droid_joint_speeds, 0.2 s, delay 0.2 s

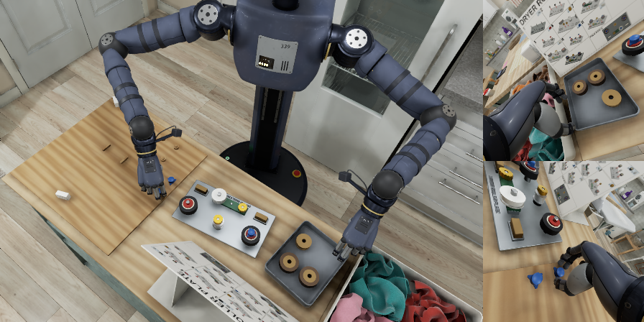R joints 52 68 -72 108 60 -42 18, 513 -280 29, 0 0 -100, 88 47 0, 26, tips 15 26 124, 24 67 125, 6 66 126, -10 40 66, -21 39 60. L joints 63 61 -65 96 68 -56 16, 598 309 119, 0 0 -100, -95 33 0, 52, tips 15 -13 125, 24 -80 125, 6 -80 125, -10 -40 66, -21 -39 59. Torso joints 710. Base. Camera 1061 75 1075, -57 -9 -82, -23 97 5

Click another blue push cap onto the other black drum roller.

[0.00, 0.00, 0.00, 0.00, 0.00, 0.00, 0.00, 0.88, 0.000, 0.015, 0.000, 0.000, -0.018, 0.000, 0.000, -0.020, 0.000, 0.000, 0.000, 0.000, 0.000, 0.000, 0.000, 0.00, 0.00, 0.00, 0.00, 0.00, 0.00, 0.00, 0.46, 0.000, 0.000, 0.000, 0.000, 0.000, 0.000, 0.000, 0.000, 0.000, 0.000, 0.000, 0.000, 0.000, 0.000, 0.000, 0.000, 0.000, 0.000, 0.00]
